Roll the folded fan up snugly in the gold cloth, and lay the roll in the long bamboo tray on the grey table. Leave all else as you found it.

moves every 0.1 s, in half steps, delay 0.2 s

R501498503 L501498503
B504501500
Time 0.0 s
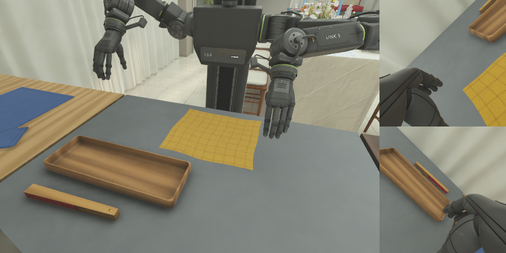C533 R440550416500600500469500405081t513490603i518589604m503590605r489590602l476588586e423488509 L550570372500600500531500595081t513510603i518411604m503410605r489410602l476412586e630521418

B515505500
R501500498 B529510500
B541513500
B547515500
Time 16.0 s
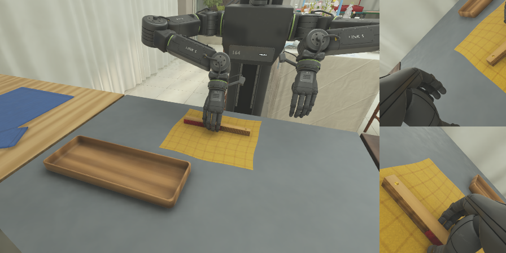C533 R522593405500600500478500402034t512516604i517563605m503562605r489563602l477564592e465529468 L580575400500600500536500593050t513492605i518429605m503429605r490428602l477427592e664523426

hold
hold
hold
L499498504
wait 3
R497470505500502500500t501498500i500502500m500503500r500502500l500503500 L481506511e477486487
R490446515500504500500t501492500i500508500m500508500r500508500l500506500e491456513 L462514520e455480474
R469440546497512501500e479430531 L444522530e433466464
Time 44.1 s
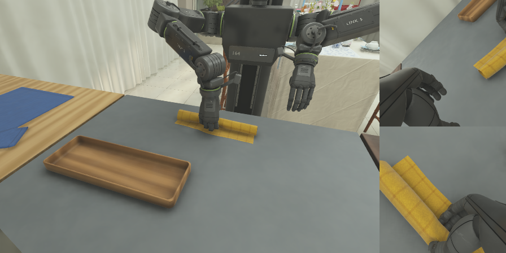C533 R521591407523578558483562423022t513521605i518557606m503555605r489553603l476552592e476517460 L578571402500600500536500593046t512490604i518431605m503431606r489431602l477430592e660505428

R495490489464500514500t500496500i500504499m500505500r500506500l500507499
R493492486468500512500i500503500m500503500r500503500l500504499
R492492480471500511500t500495500i500505500m500505500r500505500l500505500e500478507
R490494476474500509500t500498500i500502500m500502500r500502500l500502500e506480502
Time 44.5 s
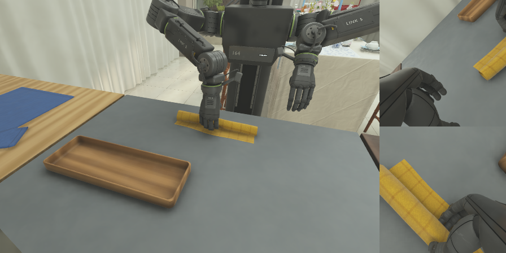C533 R521591406518587547480550416026t513520605i518558605m503558605r490559602l476560592e474513462 L578571402500600500536500593046t512490604i518431605m503431606r489431602l477430592e660505428

R487494472472500510500t500495500i500505500m500505500r500505500l500505500e507484500
R487494472472500510500t500498500i500502500m500502500r500502500l500502500
R492484483468500512500t500493500i500506500m500506500r500506500l500506500
R498476499464500514500t500494500r500505500e491482513
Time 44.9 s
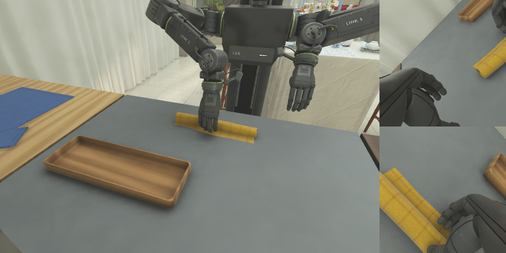C533 R519590402513594533478535409034t513516605i518563605m503563605r489563602l476564592e475510463 L578571402500600500536500593046t512490604i518431605m503431606r489431602l477430592e660505428

R508476524463500516500e479490520
R517486543464500514500t500502500i500498500m500498500r500499500l501499500
R517508543469500510500
R513528528478500507500l500497500
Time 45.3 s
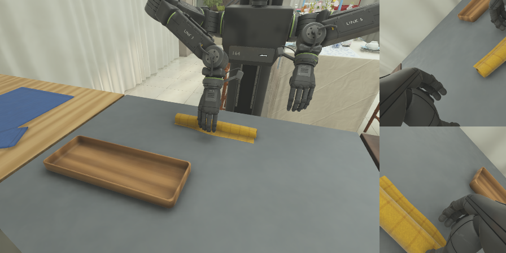C533 R518588400505599515476516404047t512509605i518568605m503568605r489569602l476570592e473507465 L578571402500600500536500593046t512490604i518431605m503431606r489431602l477430592e660505428

R505532513t500508500i500493500m500494500r500493500l500493500
R501524506t500512500i500488500m500489500r500488500l500488500
R501512503501500498500t500512500i500488500m500488500r500488500l500488500
R499504502508500496500t500504500i500497500m500497500r500494500l500495500
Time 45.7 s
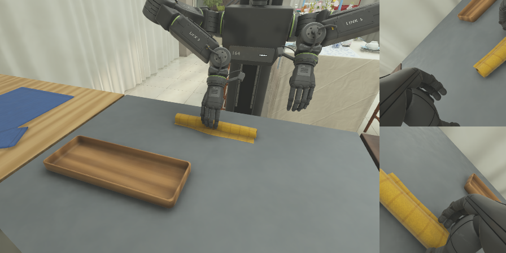C533 R520590405500600501475501403039t513513605i518565605m503565605r489566602l477566592e471510466 L578571402500600500536500593046t512490604i518431605m503431606r489431602l477430592e660505428

R499500502520500492500t501507498i500497499m500498499r500494500l500495500
R499498504532500488500t501514496i499492498m500497499r500495500l500495500e509488497
R501496503542500485500t501516495i499490498m500495499
R501496503543500483500
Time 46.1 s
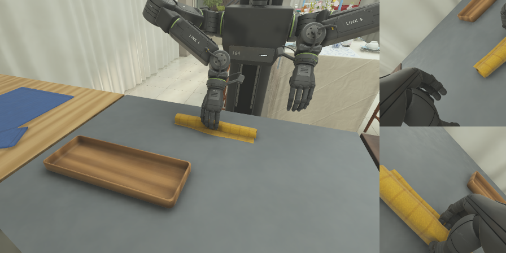C533 R520592405502600504475505403022t513522605i518557605m503556605r489555602l477556592e471510466 L578571402500600500536500593046t512490604i518431605m503431606r489431602l477430592e660505428

R502496504544500481500
R502498504546500483500
R502500504547500481500t501516495
R502500504547500481500t500501500i500497499m500499500r500498499l500501500
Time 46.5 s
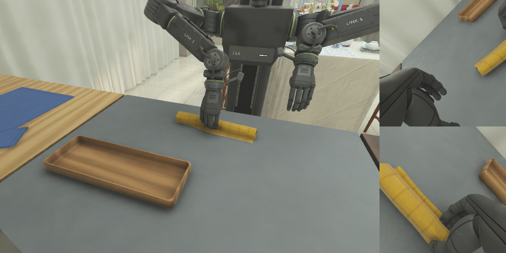C533 R520591406510596527476528407021t513523604i517557606m503555605r489553603l477551592e473510465 L578571402500600500536500593046t512490604i518431605m503431606r489431602l477430592e660506428

R501502506547500481500t500507498i500494498m500498499r501496499l500499500
R501502506541498482500t500510498i500493498m500497499l500499500
R501500506521498490500t500509498i500495499m500498499r500499499l500501500e515514486
R502498504498500499500t500503499i500499500m500502500r500504499l500506500
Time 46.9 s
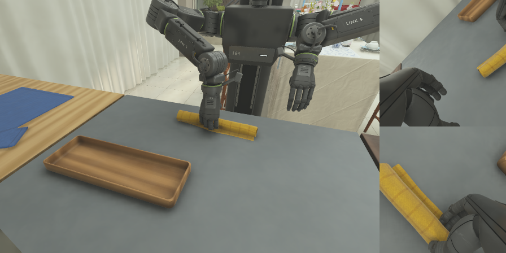C533 R521591407519584550480553418021t513522605i517556605m503555605r489552603l477552592e474515462 L578571402500600500536500593046t512490604i518431605m503431606r489431602l477430592e660506428

R498494499477500509500t499499500i500502500m500504500r500506499l500508500
R496492495467500514500r500506500l500508500
R494492491464500514500t499495500i500504500m500505500r500506500l500507500
R495492487468500512500t500497500i500502500m500502500r500503500l500504500
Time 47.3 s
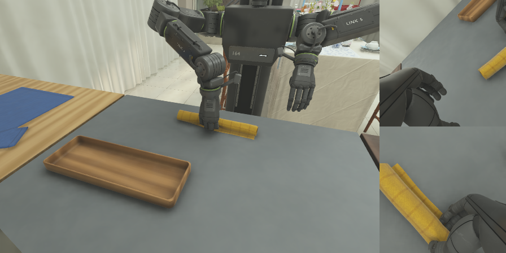C533 R521591407522581555483559421022t513522604i517557606m503556605r489555602l477556592e475516461 L578571402500600500536500593046t512490604i518431605m503431606r489431602l477430592e660506428

R492492480471500511500t500495500i500505500m500505500r500505500l500505500
R491492474473500511500t500499500i500502500m500502500r500502500l500502500
R489494471473500511500t500495500i500505500m500506500r500506500l500505500
R487494472472500510500t500498500i500502500m500502500r500502500l500502500
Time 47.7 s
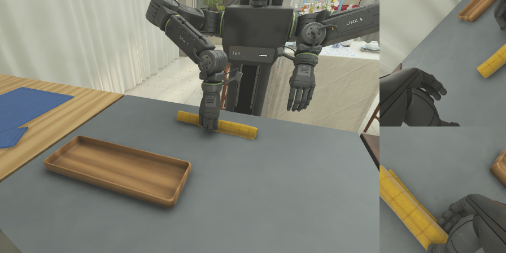C533 R520590404515591539479542412030t513518605i517560605m503560605r489560602l477562592e474511463 L578571402500600500536500593046t512490604i518431605m503431606r489431602l477430592e660506428

R491484482468500512500t500493500i500506500m500506500r500506500l500506500
R498476499464500514500t500494500l500505500
R508476524461500515500t500494500r500504500e482486519
R516484544464500514500t500498500e477496520
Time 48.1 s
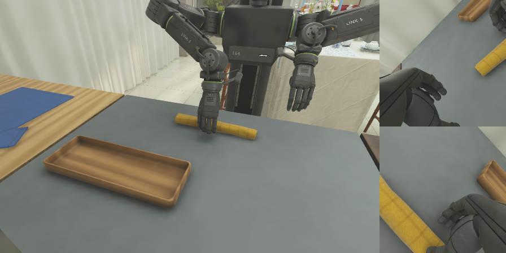C533 R518590399509596525477526406039t512513605i517565605m503565605r489565602l477567592e474509464 L578571402500600500536500593046t512490604i518431605m503431606r489431602l477430592e660506428

R515492542473500508500t500501500e480502515
hold
R505498511t500501500
hold
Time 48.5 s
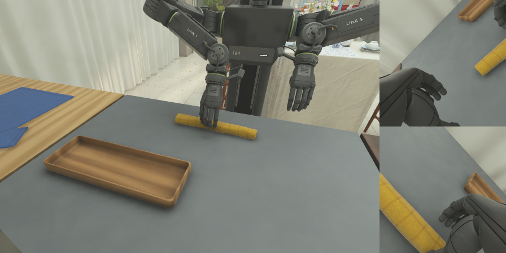C533 R519587403502600506475506403047t512509605i517568605m503568605r489569602l477571592e472507467 L578571402500600500536500593046t512490604i518431605m503431606r489431602l477430592e660505428

hold
hold
R501516506497500501500t500501500i500499500r500497500l500497500
R503530507493500503500t500506500i500497500m500498500r500494500l500494500
R502536508t500502500i500498500r500498500l500499500
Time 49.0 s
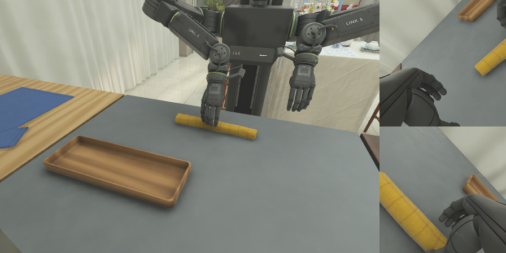C533 R520587404501600503475503403046t512510605i517568605m503568605r489569602l477571592e471507467 L578571402500600500536500593046t512490604i518431605m503431606r489431602l477430592e660505428

R501526506t500507500i500493500m500493500r500494500l500496500
R501514503503500499500t500510500i500489500m500488500r500491500l500492500
R499504502508500496500t500511500i500488500m500488500r500488500l500490500
R499498502520500492500t500510500i500494500m500490500r500495500l500490500
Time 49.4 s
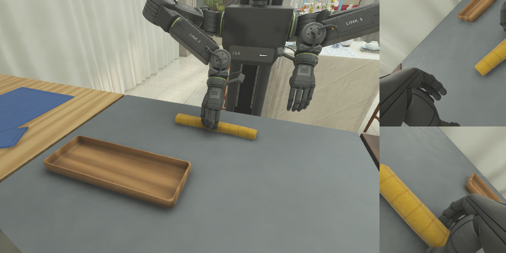C533 R520591405500600500475500403039t513513605i517565605m503566605r489565602l477567592e471510466 L578571402500600500536500593046t512490604i518431605m503431606r489431602l477430592e660505428

R498496503532500488500t500505500i500494500r500495500l500495500
R499496504542500485500t500501499i500497499m500498499r500496500l500495500
R501496503543500483500t501509498i500493499m501496499r500492500l500493500e510498492
R502496504544500481500t501516495i500490497m501495498
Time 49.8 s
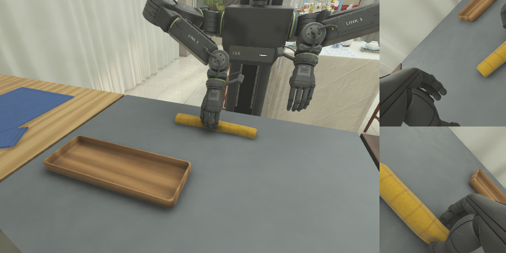C533 R520592405503600509475510404022t512521605i517556606m503555606r489555602l477556592e471510466 L578571402500600500536500593046t512490604i518431605m503431606r489431602l477430592e660505428

R503496502544500481500t502520494i500489497m501495498
R502498504546500483500
R502500504546500483500r501495498
R502500504547500481500
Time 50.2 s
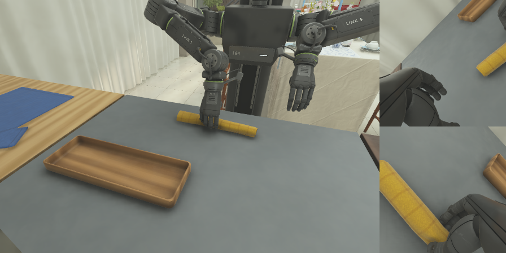C533 R521591406513594533477535409022t514520605i518555606m504553605r489551603l477549592e473511464 L578571402500600500536500593046t512490604i518431605m503431606r489431602l477430592e660505428

R501502506543500483500t500520495
R501500506522500489500t500516496i499492497m500497499r500498499l500502500
R502498504498498499500t499508498i500498499m500501500r500503499l500507500e503494499
R498494499477500509500t499502499i500503499m500505500r500507499l499510500
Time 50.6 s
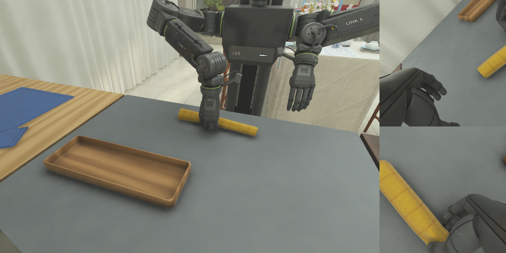C533 R521591407521581555482559421022t514520605i518555606m504553605r489551603l477549592e475517461 L578571402500600500536500593046t512490604i518431605m503431606r489431602l477430592e660505428

R496492495467500514500l500507500
R494492491464500514500t499497500i500505500m499507500r501509500l500508499
R495492487468500512500t499498500i500503500m500503500r500504500l501504499
R492492480471500511500t499495500i500505500m500505500r500506500l500507500
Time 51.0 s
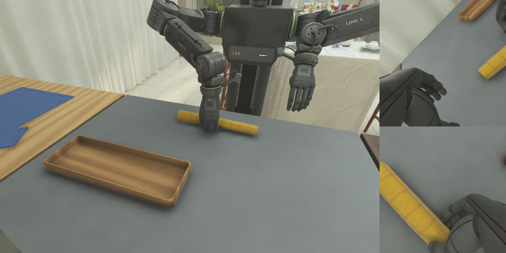C533 R521591407520584551481554418024t513521604i518558605m504557605r489556602l476557592e475515462 L578571402500600500536500593046t512490604i518431605m503431606r489431602l477430592e660505428

R490494476473500511500t500498500i500502500m500501500r500502500l500503500
R487494472473500511500t500494500i500505500m500505500r500505500l500506500
R489494471472500510500t500497500i500502500m500502500r500502500l500502500
R491484482468500512500t500492500i500506500m500506500r500506500l500505500
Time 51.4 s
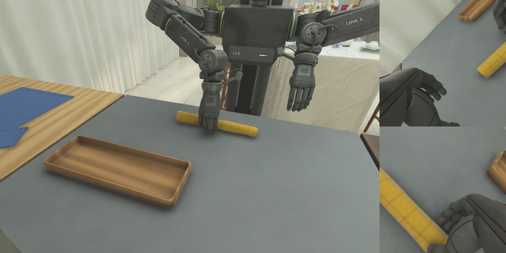C533 R520590403514592536478538410032t513517604i518562605m504562605r489563602l477564592e474511463 L578571402500600500536500593046t512490604i518431605m503431606r489431602l477430592e660505428

R498474499464500514500t500493500l500504500
R508476524461500515500t500493500m500504500
R516484544465500513500t500499500e479492520
R516492540474500509500
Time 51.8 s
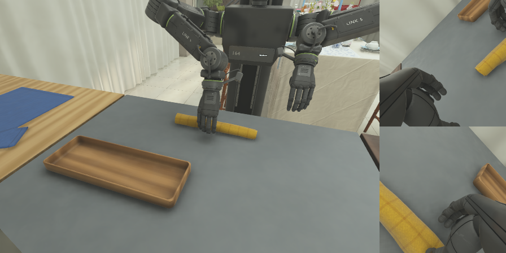C533 R518589399507598520476521405044t513510604i518567605m503567605r489568602l477569592e474508464 L578571402500600500536500593046t512490604i518431605m503431606r489431602l477430592e660505428

R511496527485500504500t500502500
hold
Rt500501500
hold
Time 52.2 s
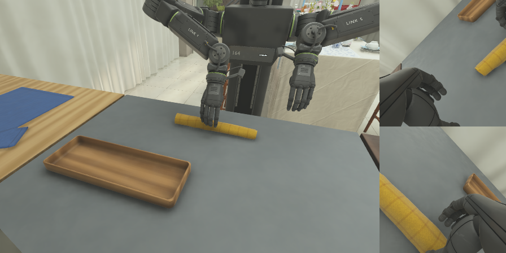C533 R520587404501600504475504403047t513509604i518569605m503569605r489569602l477570592e471507467 L578571402500600500536500593046t512490604i518431605m503431606r489431602l477430592e660505428

hold
R499512504499498502500t500503500i500499500r500498500l500498500
R501524506497496501500t500509500i500496500m500498500
R501534506494494501500t500503500i500498500m500499500l500499500
R503532507494494501500t500509499i500495500m500497500
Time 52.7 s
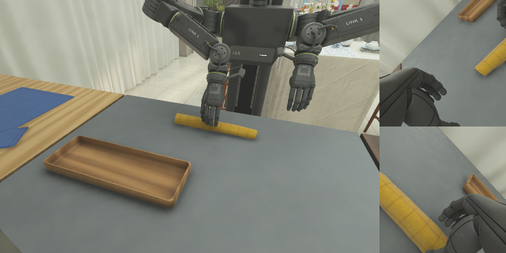C533 R520587404501600503475503403046t513510604i518569605m503569605r489569602l477570592e471507467 L578571402500600500536500593046t512490604i518431605m503431606r489431602l477430592e660505428

R501524506t500497500i500501500m500499500
R501512506i500501500
hold
Rt500503500i500497500m500497500r500497500l500497500
